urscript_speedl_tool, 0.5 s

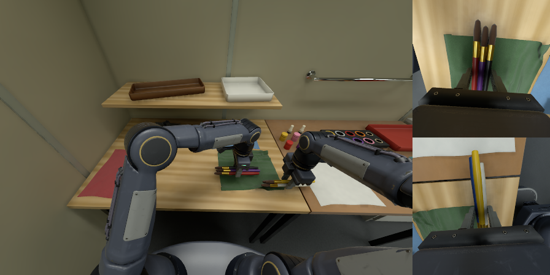R 326 508 291, 0 100 0, 0 0 -100, 28. L 137 520 360, -1 100 0, 0 0 100, 43. Base. Head 0 42. Camera 549, 0 67 74, 100 0 0

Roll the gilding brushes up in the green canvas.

speedl(in_tool([0.000, 0.000, 0.000, 0.00, 0.00, 0.00]), a=5) # right
rq_move(193) # right
speedl(in_tool([-0.074, -0.001, 0.004, 0.00, 0.00, 0.00]), a=5) # left
rq_move(162) # left
set_base([0.000, 0.000, 0.000])
set_head([0.00, 0.00])
